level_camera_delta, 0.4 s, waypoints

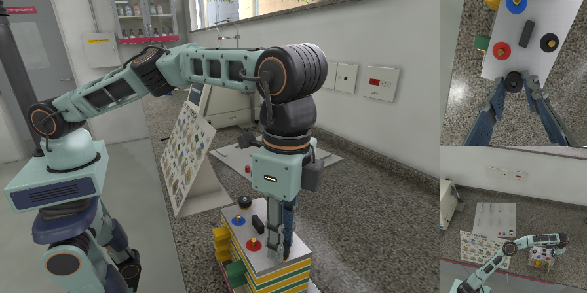R 83 325 313, 0 100 0, 60 0 80, 28. Base. Camera 498, -3 41 91, 100 7 0

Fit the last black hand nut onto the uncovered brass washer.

R500500501502439500513 B500500500
